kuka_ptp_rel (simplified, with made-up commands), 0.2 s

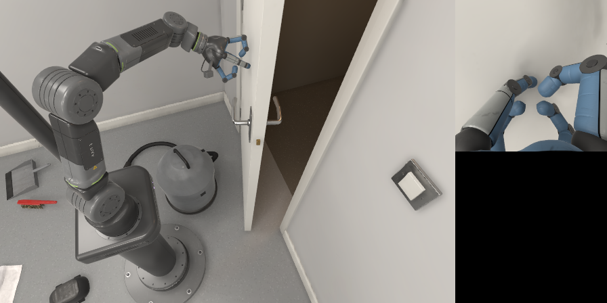R joints -39 12 6 93 113 -63 150, 564 238 1145, 81 -33 -48, 8 88 -48, 4, tips 0 3 145, 23 0 108, 0 23 108, -23 0 108. Camera 305 -423 1719, 14 53 -84, 95 -30 -3

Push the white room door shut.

PTP_REL {A1 1.28, A2 2.87, A3 -1.18, A4 -2.66, A5 -2.08, A6 2.02, A7 1.41}
GRIP(7.6)
SET_thumb({thumb_x 0.0, thumb_y -0.9, thumb_z 1.2})
